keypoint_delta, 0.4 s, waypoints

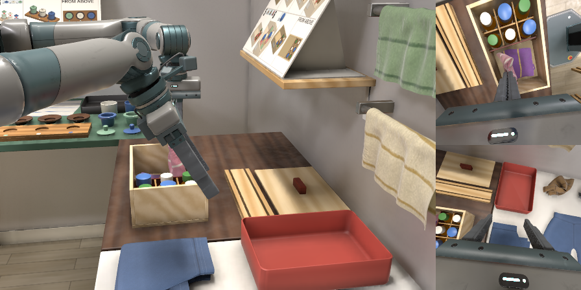R -22 340 733, 49 87 9, 19 0 -98, 90. L -108 395 1084, 0 100 0, -100 0 -5, 2. Base. Camera 532, 0 35 94, 100 0 0

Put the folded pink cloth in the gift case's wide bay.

R500500500 L447551490505500498496500502 B500500500
